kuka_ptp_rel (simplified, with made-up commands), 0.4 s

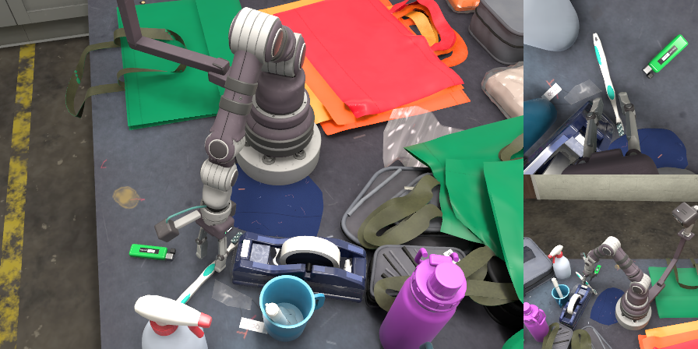R joints -16 39 -8 113 -2 16 -162, 281 39 45, 21 -2 -98, -11 -99 0, 27. Camera 562 309 777, -51 -32 -80, -53 85 0

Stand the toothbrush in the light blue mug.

PTP_REL {A1 0.33, A2 4.26, A3 0.12, A4 -1.72, A5 -0.27, A6 -2.53, A7 0.18}
